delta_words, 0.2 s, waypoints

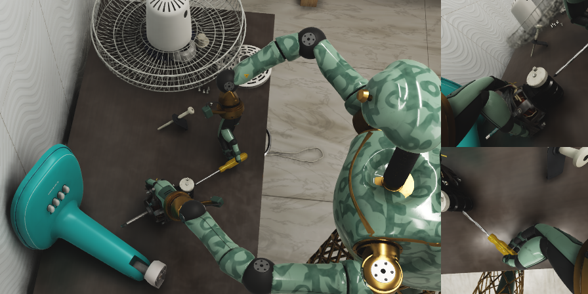R 85 1575 883, 37 42 -83, -29 90 33, 10, tips 14 26 105, 19 49 106, 4 49 105. L -88 1567 762, -12 99 12, 61 17 -78, 71, tips 4 1 103, 19 -84 106, 4 -81 105. Camera 1615, 3 86 50, 100 -3 0

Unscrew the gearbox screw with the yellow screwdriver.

R away 1 close 10t503518494i498486494m500497499 L right 1 down 4 away 1 tipaway 0 close 15t511452490i498531502m500517499
